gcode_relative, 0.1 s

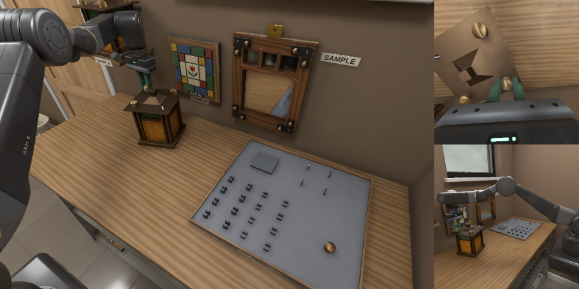R 738 319 195, 0 0 -100, 3 100 0, 24. Base. Camera 187 -341 596, 64 40 -66, 51 -86 -3

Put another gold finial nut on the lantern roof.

G91 G1 X-0.8 Y0.2 Z-1.8 A0.0 B0.0 C0.0 S0.0
